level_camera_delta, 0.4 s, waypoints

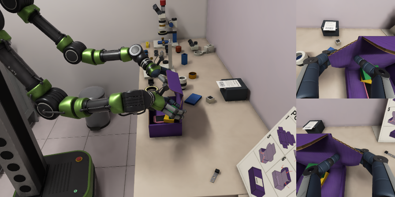R 88 569 799, 83 54 14, 16 1 -99, 34, tips 0 -23 144, 12 24 146, -12 32 146. L 86 566 1047, 83 54 -13, -15 0 -99, 41, tips 0 29 145, 12 -26 146, -12 -34 147. Base. Camera 1482, -4 53 84, 100 8 0

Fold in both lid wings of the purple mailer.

R491500504499522500467t500521493i500480495m500475494 L491499497500478499459t500474492i500521495m500526495 B500500500
